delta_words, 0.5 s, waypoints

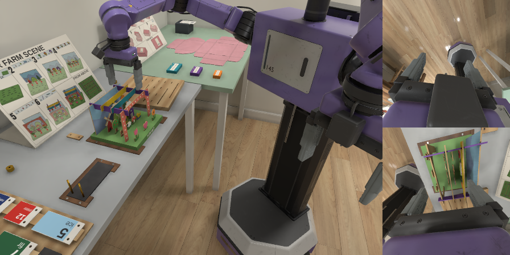R -223 395 792, -1 100 0, -94 -1 34, 94. L 224 289 279, 0 100 0, -55 0 84, 94. Base. Camera 595, 0 59 81, 100 0 0

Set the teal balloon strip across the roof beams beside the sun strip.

R right 99 up 49 near 35 tipaway 0 close 1 L right 0 B500500500
